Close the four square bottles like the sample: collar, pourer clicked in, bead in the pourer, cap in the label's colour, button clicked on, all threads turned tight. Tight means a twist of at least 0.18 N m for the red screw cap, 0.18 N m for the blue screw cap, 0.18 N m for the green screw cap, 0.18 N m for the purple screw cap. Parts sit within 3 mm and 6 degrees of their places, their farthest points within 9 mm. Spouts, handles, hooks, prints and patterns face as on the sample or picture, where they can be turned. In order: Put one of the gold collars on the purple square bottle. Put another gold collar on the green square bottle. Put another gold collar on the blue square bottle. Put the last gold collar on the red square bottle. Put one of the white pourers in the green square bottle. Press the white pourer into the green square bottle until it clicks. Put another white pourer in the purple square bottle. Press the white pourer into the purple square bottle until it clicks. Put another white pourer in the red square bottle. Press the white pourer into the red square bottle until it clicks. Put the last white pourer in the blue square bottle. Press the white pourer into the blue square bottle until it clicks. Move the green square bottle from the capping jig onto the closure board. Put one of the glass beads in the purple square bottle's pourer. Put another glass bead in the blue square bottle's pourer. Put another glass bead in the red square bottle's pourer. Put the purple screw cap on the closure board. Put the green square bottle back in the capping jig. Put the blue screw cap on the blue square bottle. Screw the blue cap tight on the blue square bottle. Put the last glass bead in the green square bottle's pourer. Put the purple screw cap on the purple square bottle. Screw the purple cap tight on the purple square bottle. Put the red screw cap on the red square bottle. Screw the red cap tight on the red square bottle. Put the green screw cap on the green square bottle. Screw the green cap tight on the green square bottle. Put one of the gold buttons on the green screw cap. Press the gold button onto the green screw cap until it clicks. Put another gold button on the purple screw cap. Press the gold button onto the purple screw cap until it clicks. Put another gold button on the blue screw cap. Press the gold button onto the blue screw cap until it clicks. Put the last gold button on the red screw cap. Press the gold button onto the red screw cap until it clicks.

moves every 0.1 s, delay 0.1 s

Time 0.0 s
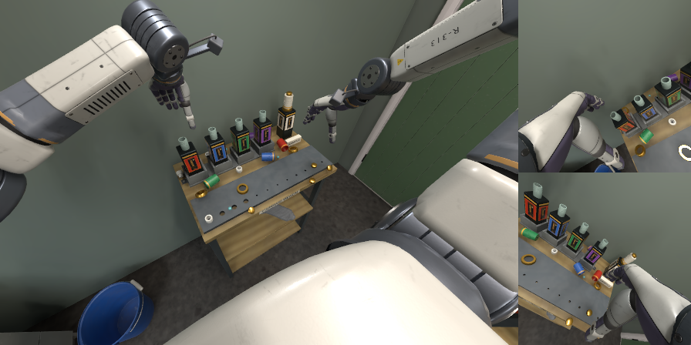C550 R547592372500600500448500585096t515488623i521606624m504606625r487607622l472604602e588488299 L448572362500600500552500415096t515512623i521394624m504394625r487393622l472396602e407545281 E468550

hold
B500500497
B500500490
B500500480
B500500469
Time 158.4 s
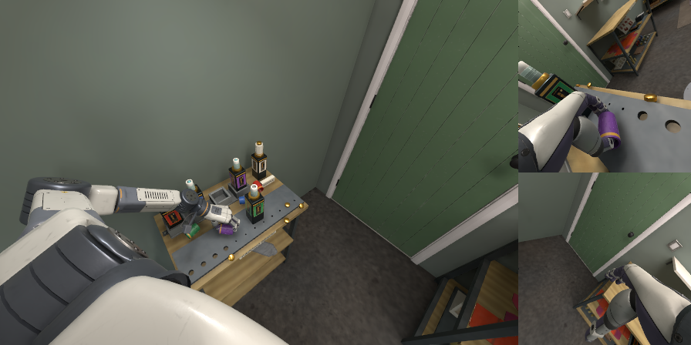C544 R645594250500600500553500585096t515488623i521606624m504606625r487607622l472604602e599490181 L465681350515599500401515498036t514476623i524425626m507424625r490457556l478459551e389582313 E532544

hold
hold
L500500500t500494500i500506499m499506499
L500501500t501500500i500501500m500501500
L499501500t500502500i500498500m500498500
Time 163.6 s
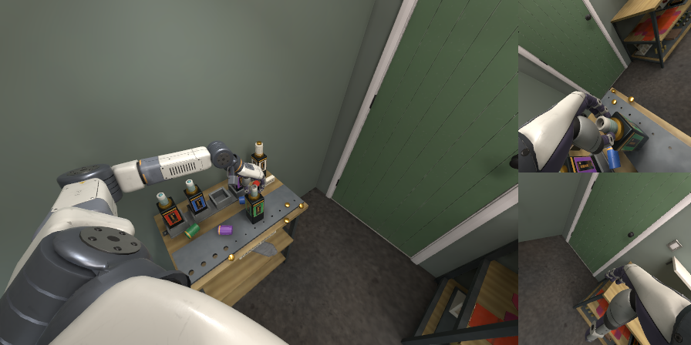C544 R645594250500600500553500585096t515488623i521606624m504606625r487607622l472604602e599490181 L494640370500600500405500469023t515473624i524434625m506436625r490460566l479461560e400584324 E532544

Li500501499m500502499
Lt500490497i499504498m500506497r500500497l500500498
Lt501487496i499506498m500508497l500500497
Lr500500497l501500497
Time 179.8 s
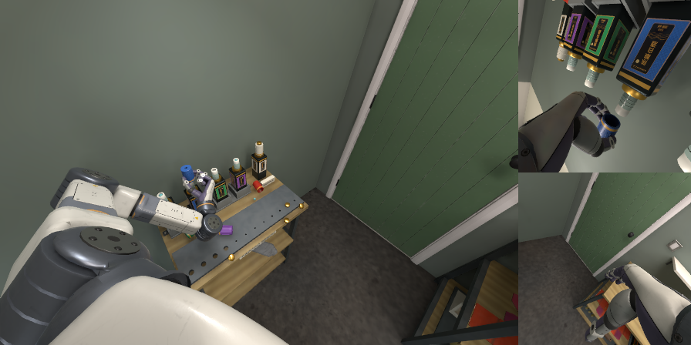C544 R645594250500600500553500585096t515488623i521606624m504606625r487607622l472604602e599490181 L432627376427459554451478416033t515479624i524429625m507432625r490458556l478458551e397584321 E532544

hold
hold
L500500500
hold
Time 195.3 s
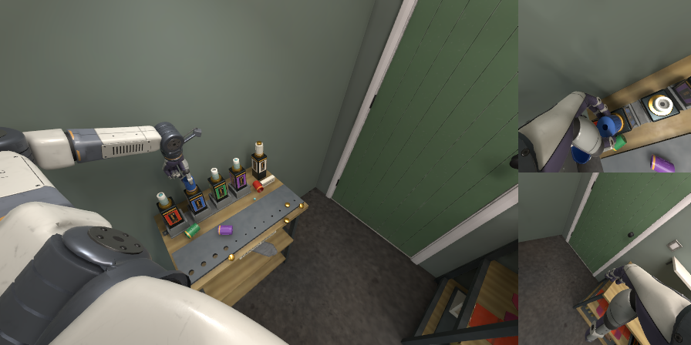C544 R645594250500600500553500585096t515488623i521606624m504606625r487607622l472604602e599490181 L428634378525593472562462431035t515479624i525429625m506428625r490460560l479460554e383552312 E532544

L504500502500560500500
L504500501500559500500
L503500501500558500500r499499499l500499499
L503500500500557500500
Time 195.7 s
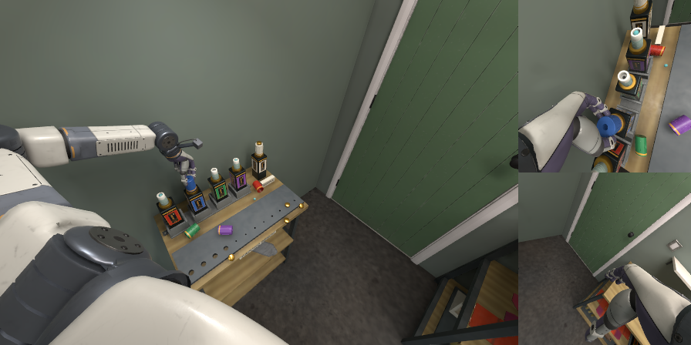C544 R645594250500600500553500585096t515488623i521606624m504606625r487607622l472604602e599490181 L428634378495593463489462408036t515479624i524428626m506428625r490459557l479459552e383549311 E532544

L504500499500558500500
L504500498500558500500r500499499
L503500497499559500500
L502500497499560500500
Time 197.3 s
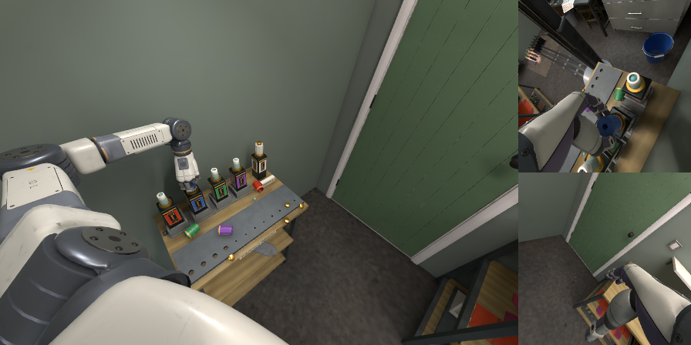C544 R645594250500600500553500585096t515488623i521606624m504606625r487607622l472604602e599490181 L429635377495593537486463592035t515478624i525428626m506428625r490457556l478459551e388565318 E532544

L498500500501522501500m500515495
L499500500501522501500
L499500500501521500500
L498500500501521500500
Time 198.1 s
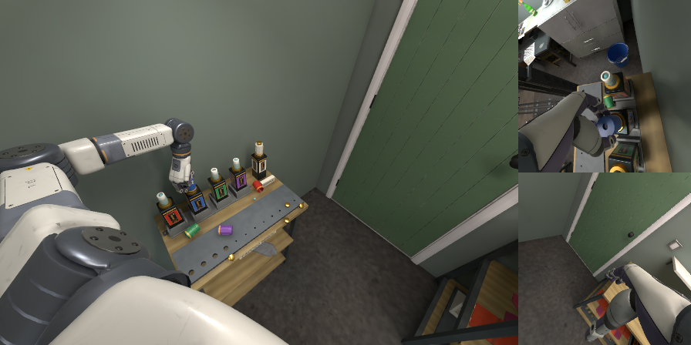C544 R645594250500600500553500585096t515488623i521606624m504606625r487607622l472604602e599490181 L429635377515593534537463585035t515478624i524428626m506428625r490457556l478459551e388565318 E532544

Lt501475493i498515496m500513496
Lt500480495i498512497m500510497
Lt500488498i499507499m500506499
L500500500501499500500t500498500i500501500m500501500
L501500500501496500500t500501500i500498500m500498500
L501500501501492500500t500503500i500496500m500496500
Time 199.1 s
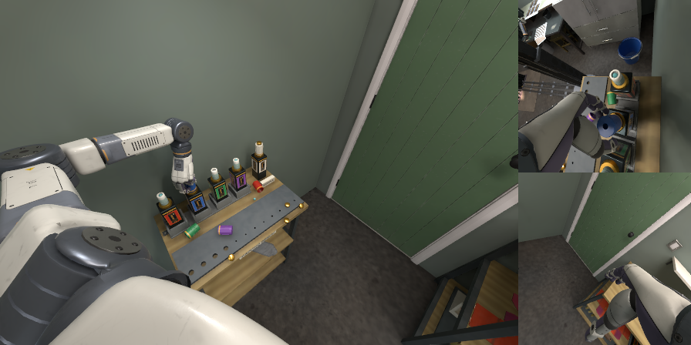C544 R645594250500600500553500585096t515488623i521606624m504606625r487607622l472604602e599490181 L429634377504593537512462592049t515485624i524421626m506422625r490459558l478459552e388565318 E532544

L503500502500445500500i500501500r500501506l501502503
L503500503500443500500l501502503
L503501502500442500500r500500504
L502500503501442500500r500500502
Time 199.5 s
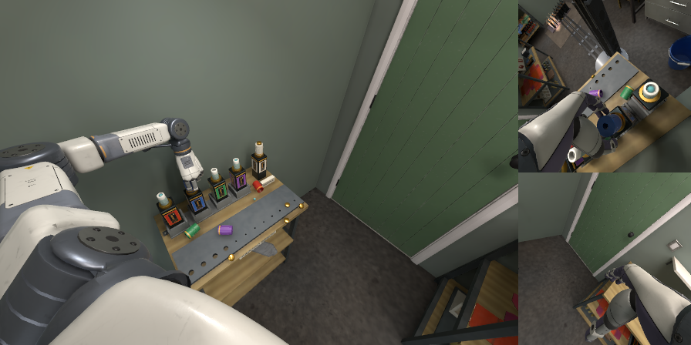C544 R645594250500600500553500585096t515488623i521606624m504606625r487607622l472604602e599490181 L429635378477593529444463574048t515485624i524422626m506422625r490460564l479462557e388564318 E532544

L501499504501442500500l500499501
L500499504500442499500
L500499504500441499500l500499501
L499500503500442500500
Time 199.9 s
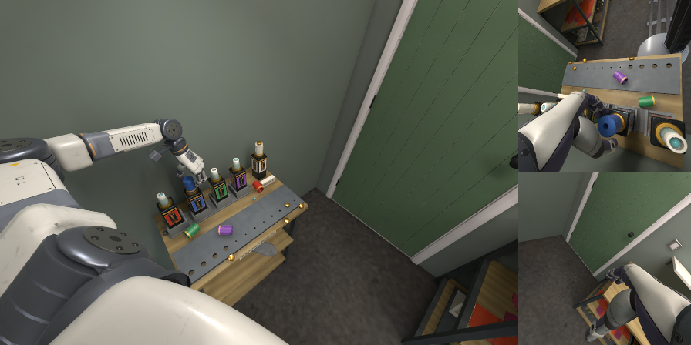C544 R645594250500600500553500585096t515488623i521606624m504606625r487607622l472604602e599490181 L429635378463593503408462507048t515485624i524422626m506422625r490460566l479461559e386560315 E532544

L498500503500442500500
L497500503500442500500
L497500502500442500500
L497500501501442500500
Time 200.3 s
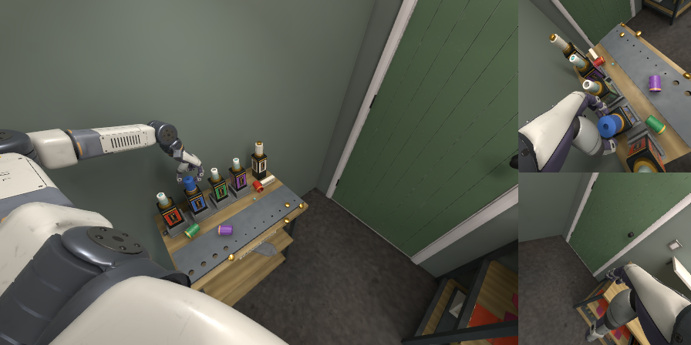C544 R645594250500600500553500585096t515488623i521606624m504606625r487607622l472604602e599490181 L428635378472592474432462437048t515485624i524422626m506422625r490460566l479461559e383554313 E532544

L496500501501441500500
L496500500500442500500
L496500499500441500500
L497500499500441500500
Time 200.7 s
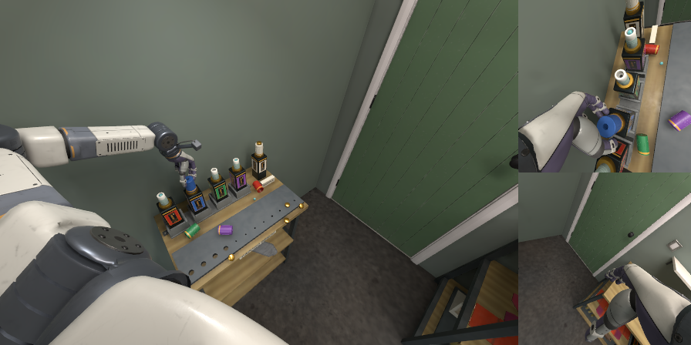C544 R645594250500600500553500585096t515488623i521606624m504606625r487607622l472604602e599490181 L428635378500593462501462407048t515485624i524422626m506422625r490460566l479461559e383549311 E532544

L497500498500440500500
L498500497500441500500
L498500497500441500500
L499500497500442500500
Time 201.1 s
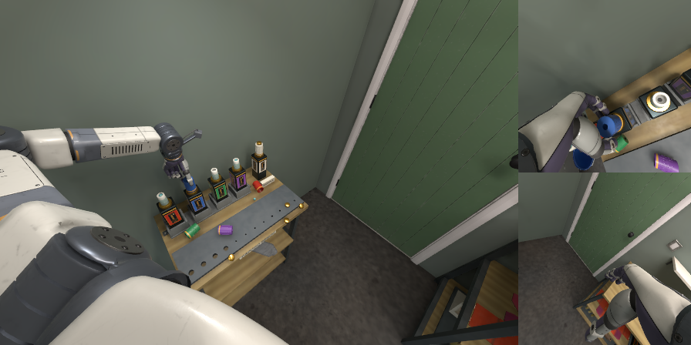C544 R645594250500600500553500585096t515488623i521606624m504606625r487607622l472604602e599490181 L428635377528593475570462440048t515485624i524422626m506422625r490460566l479461559e383551312 E532544

L499500496500442500500
L501500496500442500500
L501501496500445500500
L502501497500452500500
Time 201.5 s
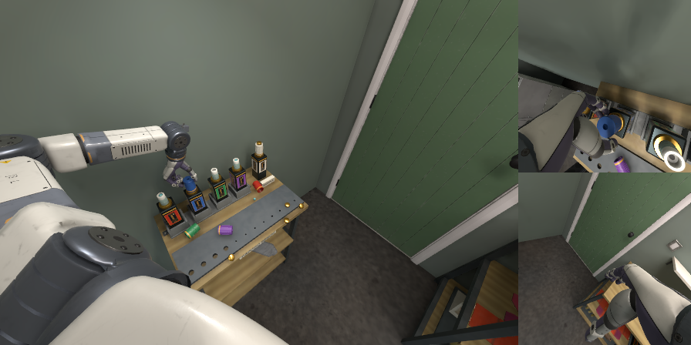C544 R645594250500600500553500585096t515488623i521606624m504606625r487607622l472604602e599490181 L428635377537593505592462511048t515485624i524422626m506422625r490460566l479461559e385557314 E532544

L501500498500464500500
L501500499500481500500
hold
hold
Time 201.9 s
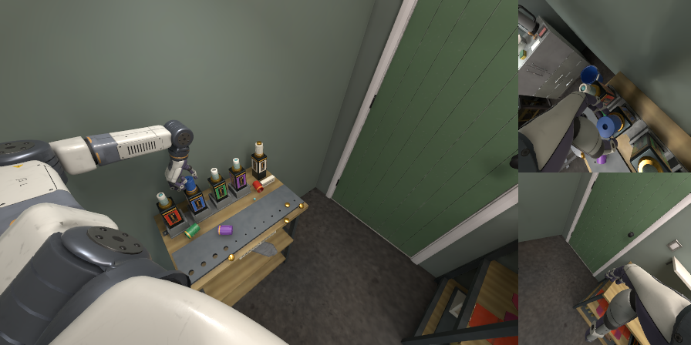C544 R645594250500600500553500585096t515488623i521606624m504606625r487607622l472604602e599490181 L428635377532593520579462548048t515485624i524422626m506422625r490460566l479461559e386561316 E532544

L500500500500500500500
hold
Lt500496500i500504500m500503500
L500500500500501500500t500495500i500506500m500505500
Lt500495500i500506500m500505500
L499500500500502500500t500496500i500501500m500505500
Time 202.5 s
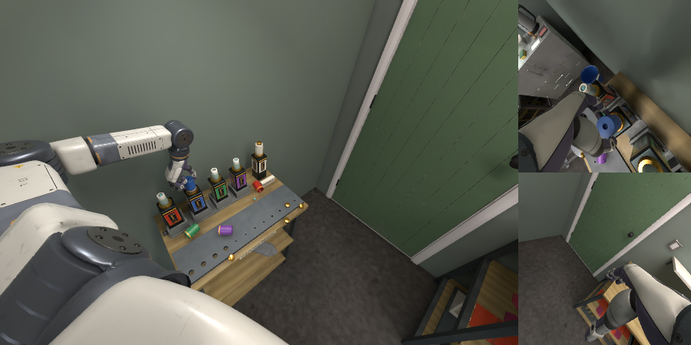C544 R645594250500600500553500585096t515488623i521606624m504606625r487607622l472604602e599490181 L428635377532593520580462547040t515481624i524426626m506426625r490460566l479461559e386562316 E532544

Lt500501500m500505500
L500500501500502500500t500498499i500504499m500501499
Lt501485497i499510498m500506498r500499498l500500499
L500500501500502500500t502476494i499513497m500509496r500500497l501500497
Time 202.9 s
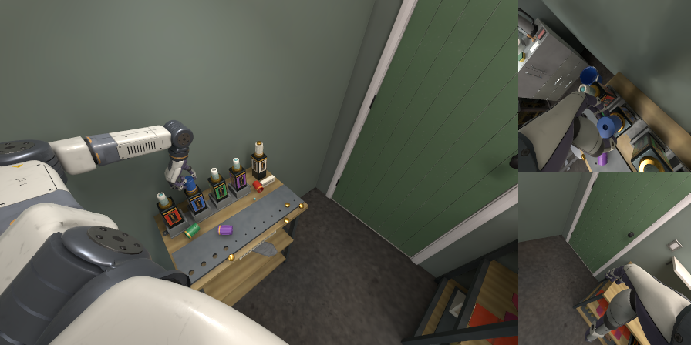C544 R645594250500600500553500585096t515488623i521606624m504606625r487607622l472604602e599490181 L428635377532593519581463545038t515481624i524427626m506428625r490460566l479461559e386561316 E532544

L500499501500502500500t501478495m500510497r500500497
L500499501500509500500t502476494i498513497m500512496r500500497l501499497
L499500501500518499500t502475493i498514497m500513496r500500497
L499500501500524499500t502472492i498515496m500515495r500500497l500500498
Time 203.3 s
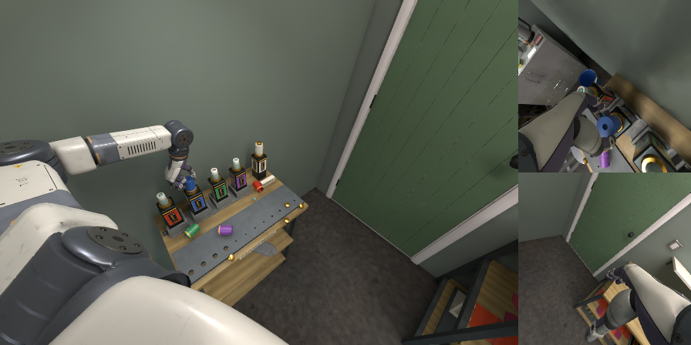C544 R645594250500600500553500585096t515488623i521606624m504606625r487607622l472604602e599490181 L428635377534593515585463538035t515478624i524428625m506428625r490460562l479460556e386561316 E532544

L499500502500525500500t502471491i498516496r500500497l500500498
L500500502500526500500l500500498
L500500502500526500500t503471491r500499498l500499498
L500500502500525499500
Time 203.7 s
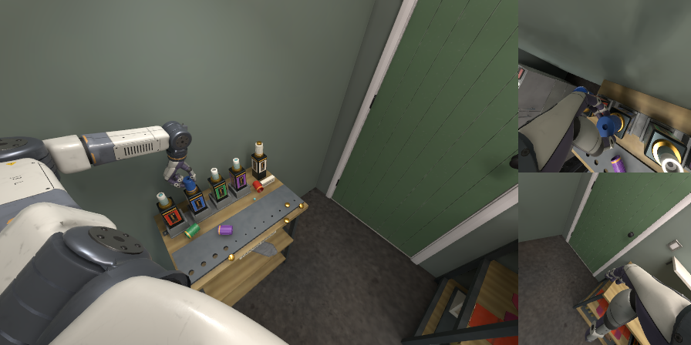C544 R645594250500600500553500585096t515488623i521606624m504606625r487607622l472604602e599490181 L428635377537593502593463505035t515478624i524429625m506428625r491460558l479460553e385559315 E532544

L500500502501525499500
L500500502501525499500r499499499l500499499
L500500502500525499500
L500500502500525499500
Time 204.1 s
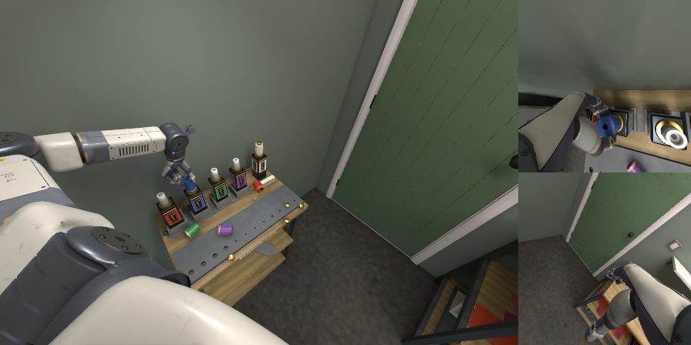C544 R645594250500600500553500585096t515488623i521606624m504606625r487607622l472604602e599490181 L428635377535593489589463472035t515478624i524429625m506428625r490459557l478459552e384555313 E532544

L500500502500525500500r500499499
L501500502500525500500
L501500501500525499500
L501500501500525499500
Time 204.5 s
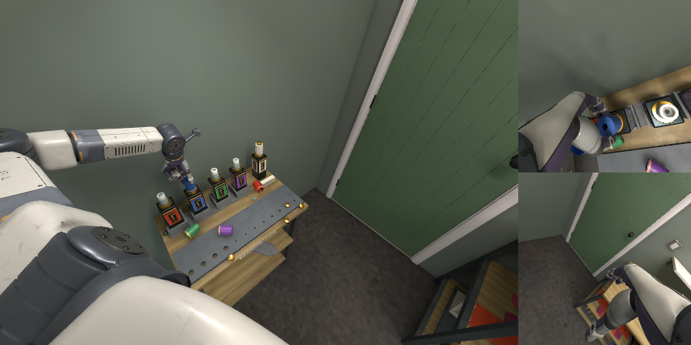C544 R645594250500600500553500585096t515488623i521606624m504606625r487607622l472604602e599490181 L428635378529593477573463443035t515478624i524429625m506428625r490458556l478458551e383553312 E532544

L501500501500525499500
L501500502499525500500
L501500502499525500500
L502500501500525499500
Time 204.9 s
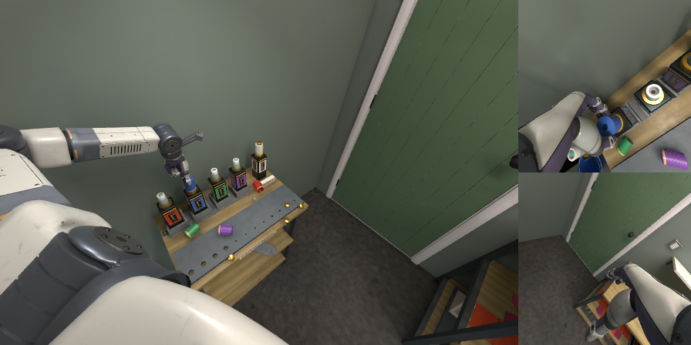C544 R645594250500600500553500585096t515488623i521606624m504606625r487607622l472604602e599490181 L427635378519593468548463420035t515478624i524429625m506428625r490458556l478458551e383550312 E532544

L502500501500525499500
L502500501500525500500
L502500501499525500500
L502500500499525500500
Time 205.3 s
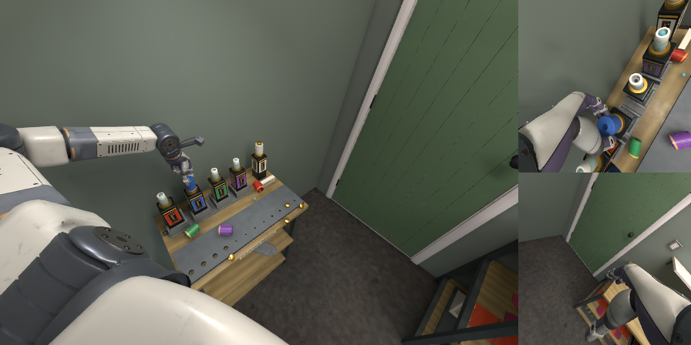C544 R645594250500600500553500585096t515488623i521606624m504606625r487607622l472604602e599490181 L428635378506593464517463409035t515478624i524429625m506428625r490458556l478458551e383549311 E532544

L502500500499526499500
L502500500500526500500
L502500500500525500500
L502500500499525500500
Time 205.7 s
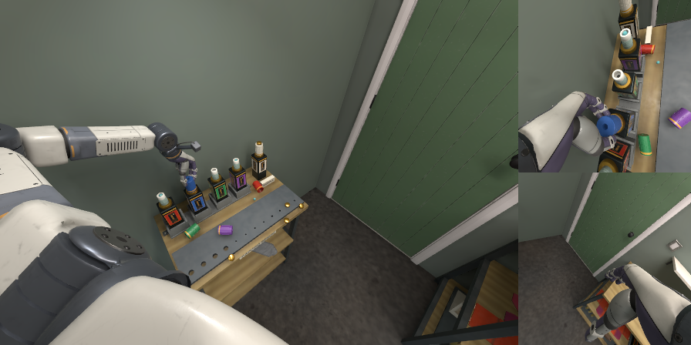C544 R645594250500600500553500585096t515488623i521606624m504606625r487607622l472604602e599490181 L428635378493593464483463409035t515478624i524429625m506428625r490458556l478458551e383549311 E532544

L502500500499525500500
L502500500499525500500
L501500500500525500500
L501500499500526500500
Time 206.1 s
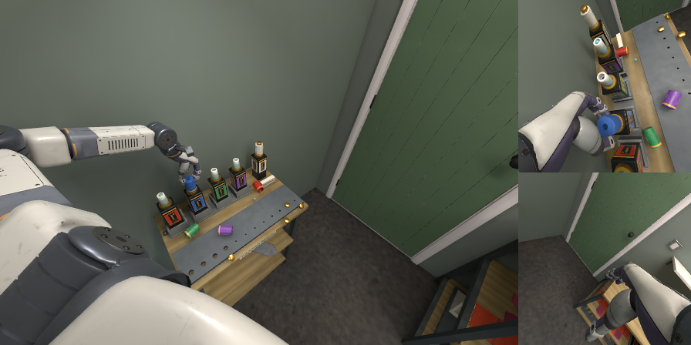C544 R645594250500600500553500585096t515488623i521606624m504606625r487607622l472604602e599490181 L428635378481593468452463421035t515478624i524429625m506428625r490458556l478458551e383550312 E532544

L501500499499526500500
L502500499499525501500
L501500499499525501500
L501500498500526501500
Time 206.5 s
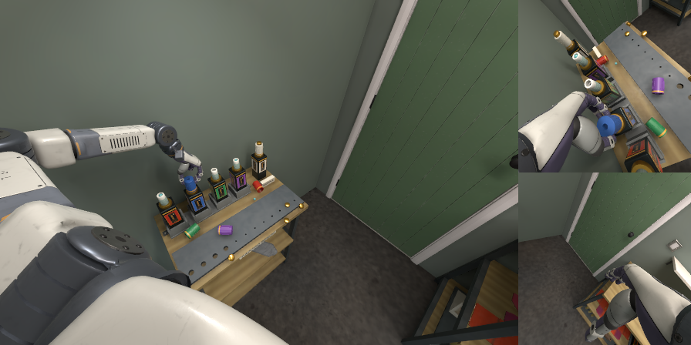C544 R645594250500600500553500585096t515488623i521606624m504606625r487607622l472604602e599490181 L429635378471593477427463443035t516478624i524429625m506428625r490458556l478458551e383552312 E532544

L501500498500526500500
L501500498499525501500
L500500498499525501500
L500500498499525501500
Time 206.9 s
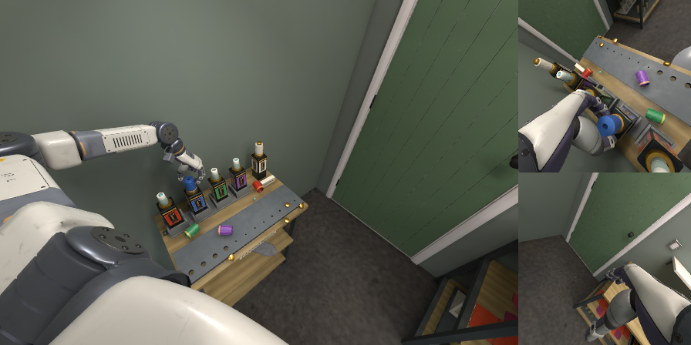C544 R645594250500600500553500585096t515488623i521606624m504606625r487607622l472604602e599490181 L429635378465593489411463472035t516478624i524429625m506428625r490458556l478458551e384555313 E532544

L500500498500525501500
L500500499500520501500
L500500499500513501500
L500500499499510501500
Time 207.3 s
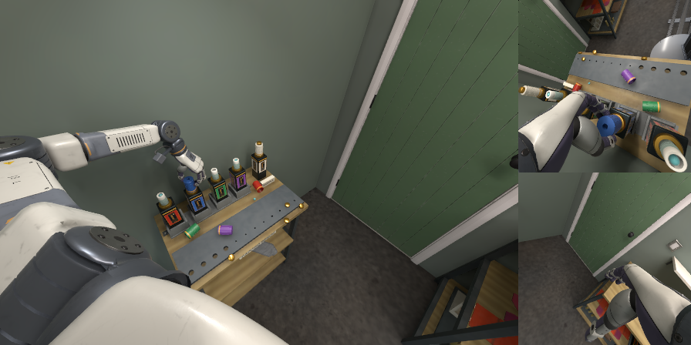C544 R645594250500600500553500585096t515488623i521606624m504606625r487607622l472604602e599490181 L429635378463593501407463501035t516478624i524429625m506428625r490458556l478458551e385558314 E532544

L500500499499509501500
L500500500500508501500
L500500500500508501500
L500500499500513501500
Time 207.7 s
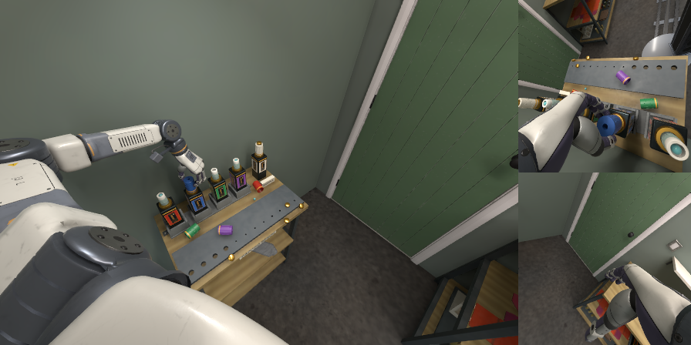C544 R645594250500600500553500585096t515488623i521606624m504606625r487607622l472604602e599490181 L429635378464593505408463513035t516478624i524429625m506428625r490458556l478458551e385560315 E532544

L499500498500520501500
L499500498500525501500
L500500498500526501500
L500500498501525501500
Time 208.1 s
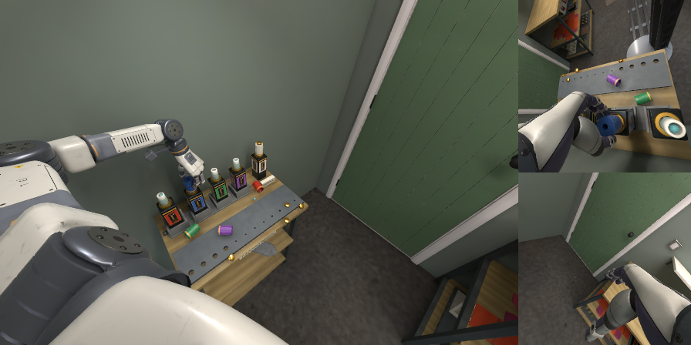C544 R645594250500600500553500585096t515488623i521606624m504606625r487607622l472604602e599490181 L429635378467593515415464539035t516478624i524429625m506428625r490458556l478458551e386562316 E532544

L499500498501525501500
L499500498500525501500
L499500499500525501500e503501504
L499500499501525501500
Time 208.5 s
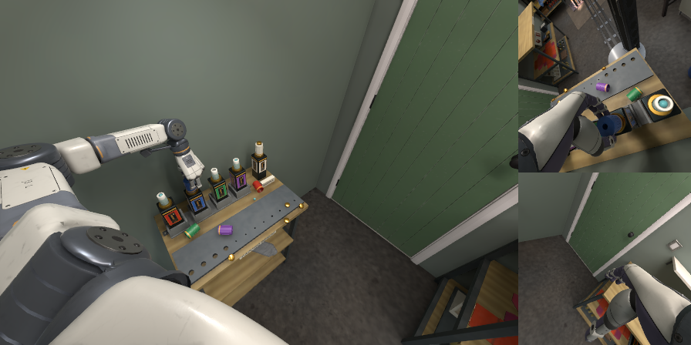C544 R645594250500600500553500585096t515488623i521606624m504606625r487607622l472604602e599490181 L429635377475593526435464566035t516478624i524429625m506428625r490458556l478458551e387564317 E532544

L498500499501525501500
L498500499501525501500
L499499499501525501500t501471491i498515496m500515494
L499499499501525501500
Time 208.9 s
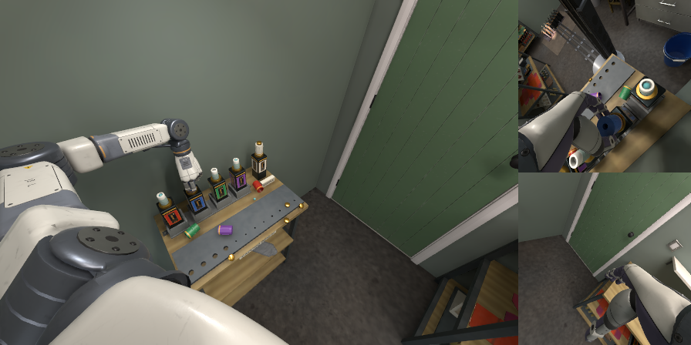C544 R645594250500600500553500585096t515488623i521606624m504606625r487607622l472604602e599490181 L429635377486593534462463585035t516478624i524428625m506428625r490458556l478458551e388564318 E532544

L498500500501525501500
L498499500501525501500
L500500500500500500500t497471491
Lt494472491
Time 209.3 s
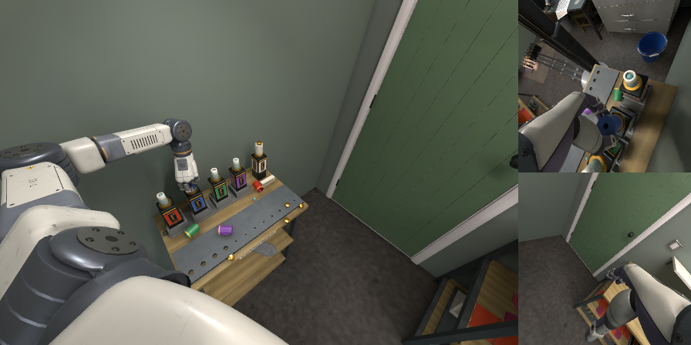C544 R645594250500600500553500585096t515488623i521606624m504606625r487607622l472604602e599490181 L429635377498593537491463593034t521478624i523428625m506429625r490458556l478458551e388565318 E532544

L500500500
hold
hold
hold
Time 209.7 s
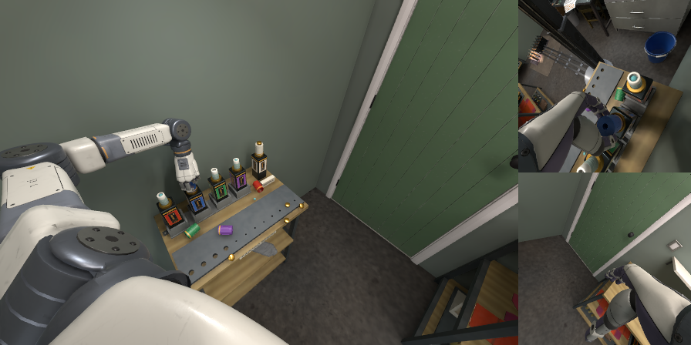C544 R645594250500600500553500585096t515488623i521606624m504606625r487607622l472604602e599490181 L429635377494593535481464591035t517478624i523428625m506429625r490458556l478458551e389565318 E532544

hold
Lt496473491m500513495
Lt498487497i500507499m500507498
Lt501500500i500499500m500499500
Lt500502500i500497500m500497500
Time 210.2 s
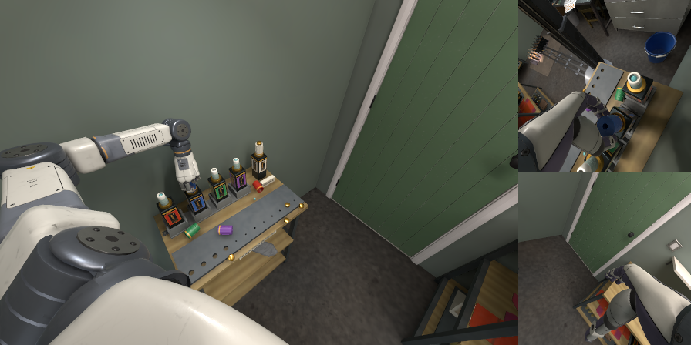C544 R645594250500600500553500585096t515488623i521606624m504606625r487607622l472604602e599490181 L429635377494593535481464591035t517479624i524428625m506429624r490458556l478458551e388565318 E532544

Lt500504500i500496500m500495500
Lt499506500i500494500m500493501r500501502l500501502
Lt498505500m500496501r500501504l501502503
Lt498502500i500498500r500501503l501503504
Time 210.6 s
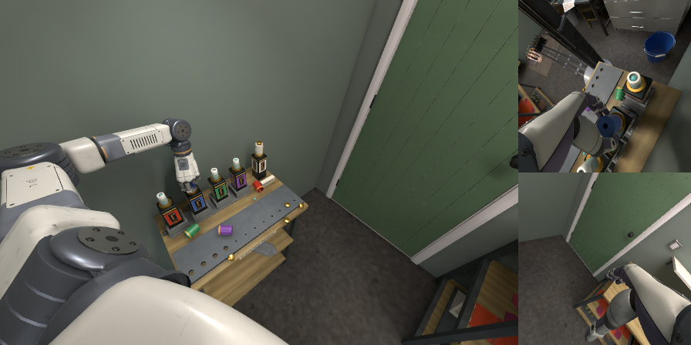C544 R645594250500600500553500585096t515488623i521606624m504606625r487607622l472604602e599490181 L429635377494593536482463591045t517483624i524423625m506424625r490458557l478459552e388565318 E532544

Lr500501506l501503503
L500492500i500501500l500500504
L500480500r500500504
L511478497500495499500r500500502l500499503
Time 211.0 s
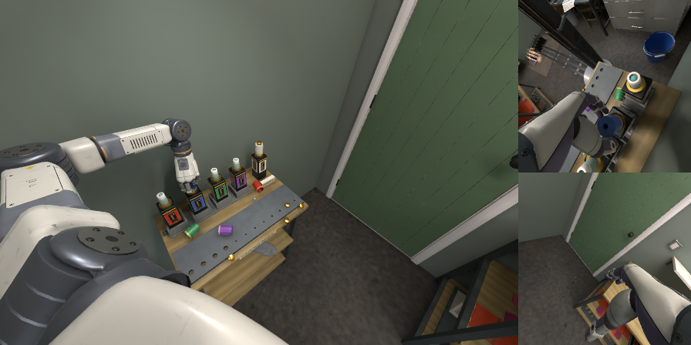C544 R645594250500600500553500585096t515488623i521606624m504606625r487607622l472604602e599490181 L429634377494593536482463591049t516486624i524421625m506422626r490460563l479462557e388564318 E532544

L528486492500486497500r500500502
L542501493500477495500
L549516499499470493500
L550527505499466492500
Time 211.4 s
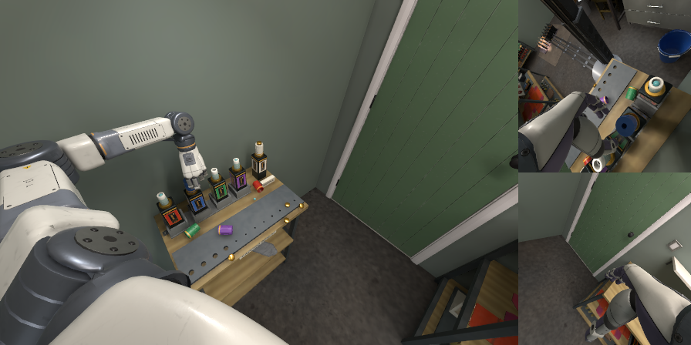C544 R645594250500600500553500585096t515488623i521606624m504606625r487607622l472604602e599490181 L439629375491593535465464586049t516486624i524422625m506422626r490460566l479461559e389565319 E532544

L546529508499464491500
L542529510500464491500
L539528511500464491500
L537528511500464492500
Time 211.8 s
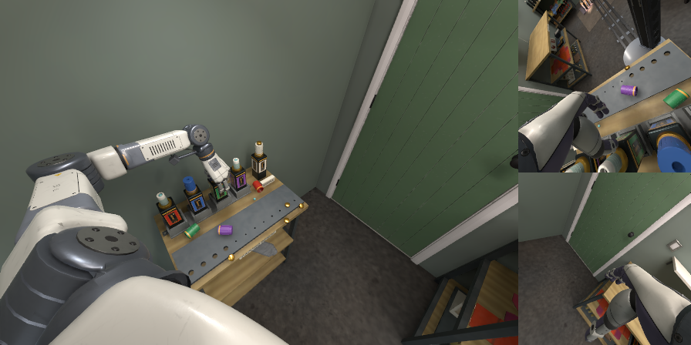C544 R645594250500600500553500585096t515488623i521606624m504606625r487607622l472604602e599490180 L458640377486595528424472558049t516485624i524422625m506422626r490460566l479461560e395575322 E532544

L536529512500464492500
L536530514500464492500e513520503
L535531515500464491500
L535532517501464491500
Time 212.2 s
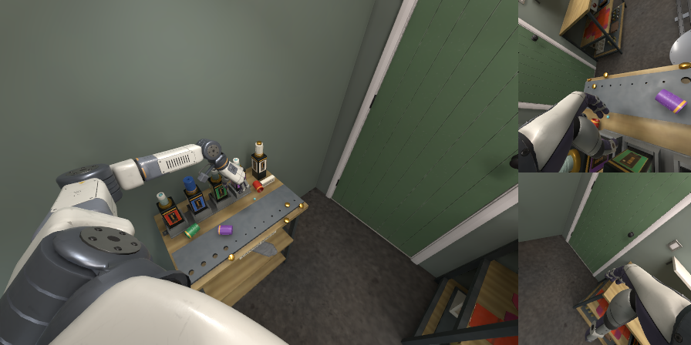C544 R645594250500600500553500585096t515488623i521606624m504606625r487607622l472604602e599490181 L473652382484597519402482512049t516485624i524422625m506422626r490460566l479461560e400584324 E532544

L535535518501464492500
L534538521500465492500
L531539525500468493500
L521535524501475495500
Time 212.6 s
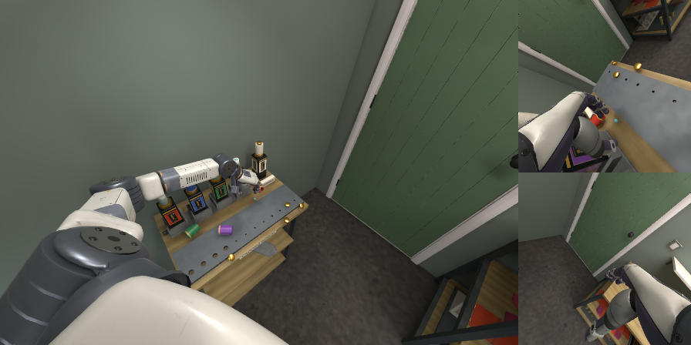C544 R645594250500600500553500585096t515488623i521606624m504606625r487607622l472604602e599490181 L488666389489599511407493463049t516485624i524422625m506422626r490460566l479461560e411596325 E532544

L509525520501483497500
L500514513501491498500
L498506506
hold
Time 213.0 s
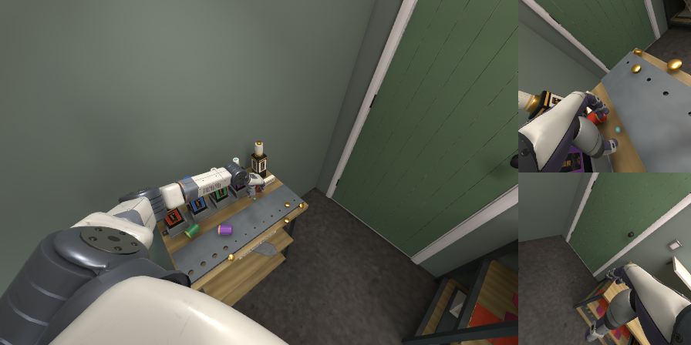C544 R645594250500600500553500585096t515488623i521606624m504606625r487607622l472604602e598490180 L494676397492599508420498439049t516485624i524422625m506422626r490460566l479461560e421605325 E532544

hold
hold
L500504501t499493500i500507500m500508500
L499509501501499500500t499488500i500512500m500512500
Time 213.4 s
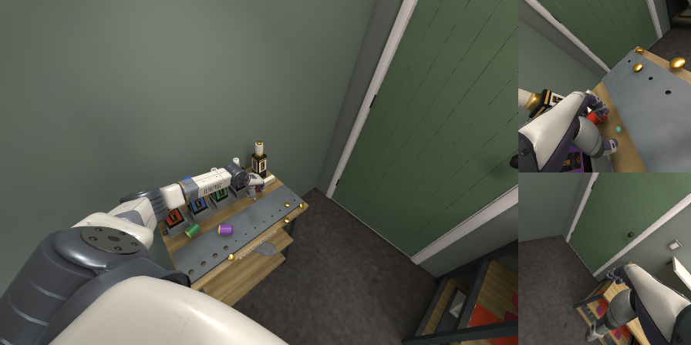C544 R645594250500600500553500585096t515488623i521606624m504606625r487607622l472604602e599490181 L494677397492599508421499439049t516485624i524422625m506422626r490460566l479461560e421605325 E532544

L499513501t500488500i500511500m500508500
L499514501t500496500i500505500m500505500
L499514501t500497500i500502500
L500513501t500498499i500501499m500503499r500500499l500500499
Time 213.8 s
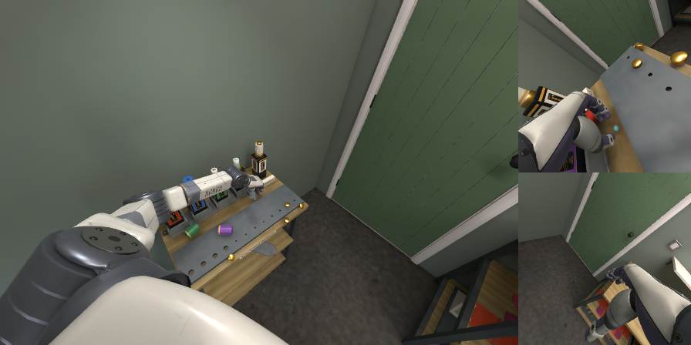C544 R645594250500600500553500585096t515488623i521606624m504606625r487607622l472604602e599490181 L493681398492599509421499438026t515474625i524433625m506433626r490460566l479461560e423607324 E532544

L500512501t500500499i500501500m500501500r499500500l501500500
L499509501t500499500r499500500
L500507500r500500501l500500501
L500505500
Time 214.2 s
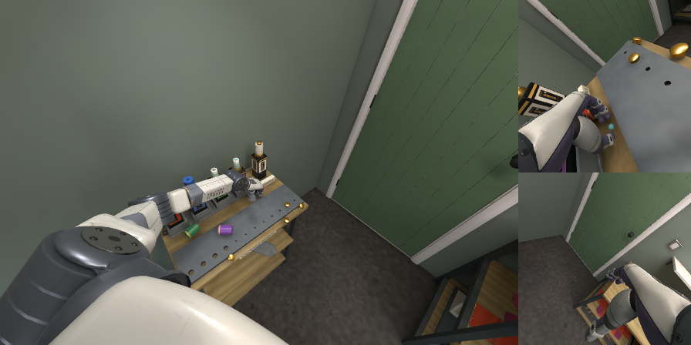C544 R645594250500600500553500585096t515488623i521606624m504606625r487607622l472604602e599490181 L493686398492599509421499439023t515473624i524434625m506434626r490460566l479461559e425609324 E532544

L500504500
L500503500
hold
hold
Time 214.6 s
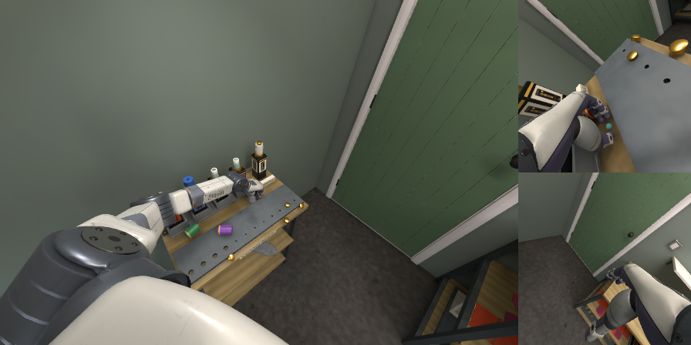C544 R645594250500600500553500585096t515488623i521606624m504606625r487607622l472604602e599490181 L493688398492599509421499439022t515472624i524435625m506434626r490460567l478461560e426609324 E532544

Lt500495500i500505500m500506500
hold
Lt500495500i500505500m500506500
Lt500496500i500505500m500506500
L499501500t500496500i500505500m500506500
